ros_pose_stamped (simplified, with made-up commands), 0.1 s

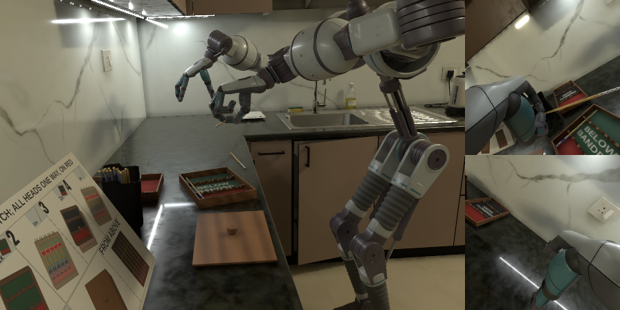R 676 -331 1066, 0 0 -100, 100 0 0, 119, tips 21 -14 152, 30 130 154, 6 130 155. L 644 211 1052, 36 -1 -93, -93 3 -36, 0, tips 24 -49 133, 28 -66 135, 9 -55 81. Base. Camera 814 1361 1284, -16 -95 -28, -98 18 -4
right_pose: {position: {x: 0.6760, y: -0.3313, z: 1.0663}, orientation: {x: 0.707, y: 0.707, z: -0.001, w: 0.001}}
right_gripper: {position: 0.1190}
right_thumb: {thumb_x: 0.0213, thumb_y: -0.0136, thumb_z: 0.1519}
right_index: {index_x: 0.0300, index_y: 0.1296, index_z: 0.1536}
right_middle: {middle_x: 0.0057, middle_y: 0.1303, middle_z: 0.1545}
left_pose: {position: {x: 0.6438, y: 0.2109, z: 1.0525}, orientation: {x: -0.684, y: 0.706, z: -0.131, w: 0.131}}
left_gripper: {position: 0.0000}
left_thumb: {thumb_x: 0.0245, thumb_y: -0.0491, thumb_z: 0.1331}
left_index: {index_x: 0.0279, index_y: -0.0664, index_z: 0.1353}
left_middle: {middle_x: 0.0085, middle_y: -0.0551, middle_z: 0.0807}
base: {forward: 0.0000, left: 0.0000, turn_left: 0.000}

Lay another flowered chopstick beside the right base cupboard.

right_pose: {position: {x: 0.6763, y: -0.3316, z: 1.0665}, orientation: {x: 0.707, y: 0.707, z: -0.001, w: 0.001}}
left_pose: {position: {x: 0.6285, y: 0.1657, z: 1.0267}, orientation: {x: -0.696, y: 0.701, z: -0.121, w: 0.095}}
left_thumb: {thumb_x: 0.0250, thumb_y: -0.0521, thumb_z: 0.1317}
left_index: {index_x: 0.0282, index_y: -0.0635, index_z: 0.1338}
left_middle: {middle_x: 0.0085, middle_y: -0.0551, middle_z: 0.0806}
base: {forward: 0.0000, left: 0.0002, turn_left: 0.000}
